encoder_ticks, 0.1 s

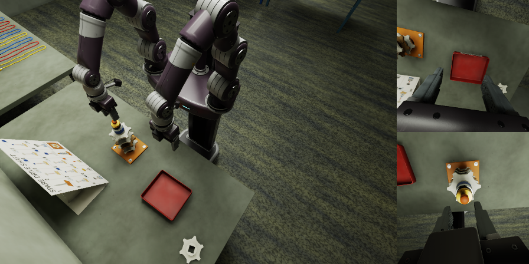R joints -5 10 18 113 1 39 0, 388 -161 324, -1 1 -100, 8 -100 -1, 42. L joints -11 2 19 118 0 41 11, 355 131 353, 1 -1 -100, 0 100 -1, 71. Torso joints 797. Base. Camera 585 408 1001, -45 -27 -85, -57 82 4
1994,2165,2257,3336,2054,2487,2048,42,1923,2066,2260,3394,2053,2515,2170,71,797,0,0,2048

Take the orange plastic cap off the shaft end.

1999,2170,2268,3341,2050,2462,2054,42,1923,2065,2260,3394,2053,2515,2171,71,798,0,0,2048
